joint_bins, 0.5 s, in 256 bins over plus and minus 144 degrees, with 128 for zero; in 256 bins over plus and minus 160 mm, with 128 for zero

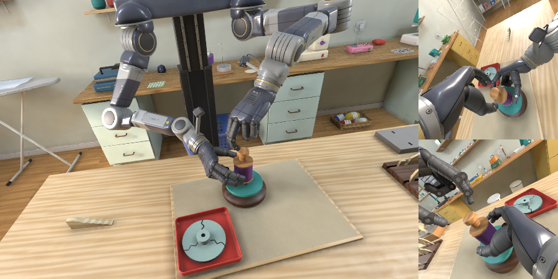R joints 54 33 -105 95 -29 -26 142, 529 23 105, 37 86 -34, 92 -40 0, 72, tips 15 3 124, 23 90 125, 6 90 125, -10 40 66, -22 39 59. L joints 34 95 -96 86 106 -48 -17, 527 35 204, -1 -2 -100, -44 90 -2, 51, tips 15 -14 124, 23 -79 126, 6 -80 125, -10 -40 66, -21 -39 59. Torso joints 593. Base. Camera 979 -119 542, -82 11 -57, 20 97 -11

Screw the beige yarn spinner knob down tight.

138 138 120 137 136 125 126 193 128 128 128 128 128 128 128 128 128 128 128 128 128 128 128 140 130 127 141 123 137 146 135 128 128 128 128 128 128 128 128 128 128 128 128 128 128 128 128 128 128 128
